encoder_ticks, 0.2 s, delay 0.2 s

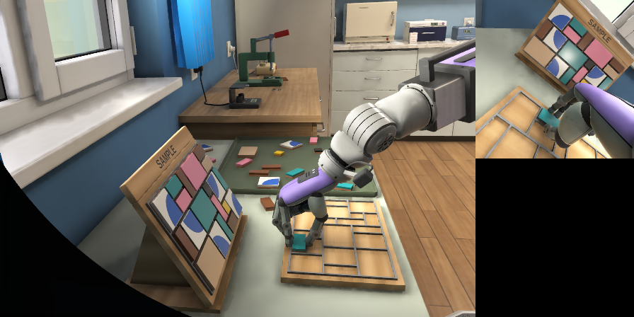R joints -29 77 51 -27 -48 48, 617 260 811, 1 0 -100, 100 -9 1, 18, tips 15 30 122, 24 63 123, 6 63 123, -8 29 64, -17 31 57. Torso joints 630. Base. Camera 654 938 1205, 9 -94 -33, -100 -8 -4
1716,2925,51,1737,1504,2591,18,15,30,122,24,63,123,6,63,123,-8,29,64,-17,31,57,630,0,0,2048

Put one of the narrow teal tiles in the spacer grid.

1716,2924,51,1736,1505,2592,22,15,28,122,24,64,123,6,65,123,-8,29,64,-16,31,58,630,0,0,2048
